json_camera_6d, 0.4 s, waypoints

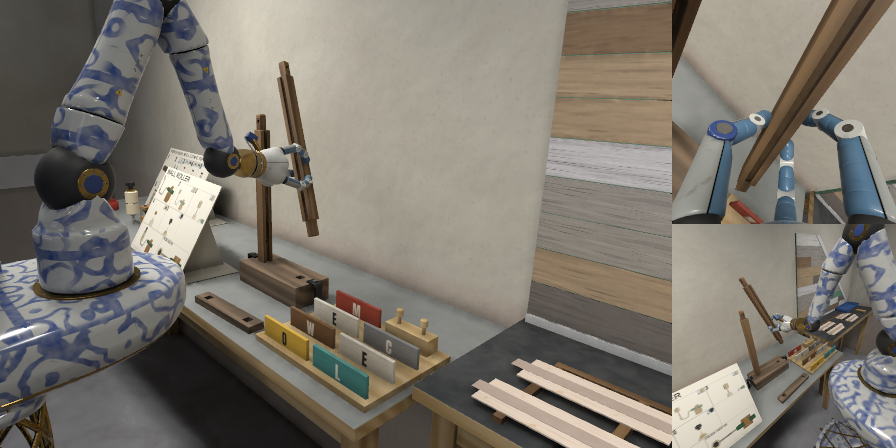R -86 -130 1197, 58 0 81, 81 -14 -57, 36, tips 0 -24 149, 24 14 147, -20 16 146. Base. Camera 497, 2 -96 -27
{"arm": {"position": [-0.086, -0.130, 1.197], "rotation": [-0.111, -0.990, 0.084, 0.806, -0.139, -0.575], "gripper": 0.036, "thumb": [0.000, -0.024, 0.149], "index": [0.024, 0.014, 0.147], "middle": [-0.020, 0.016, 0.146]}, "base": [0.000, 0.000, 0.000]}

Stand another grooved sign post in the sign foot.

{"arm": {"position": [-0.094, -0.041, 1.199], "rotation": [0.086, -0.975, -0.206, 0.641, 0.213, -0.737], "gripper": 0.022, "thumb": [0.000, 0.000, 0.138], "index": [0.017, -0.001, 0.142], "middle": [-0.015, 0.000, 0.142]}, "base": [0.000, 0.000, 0.000]}
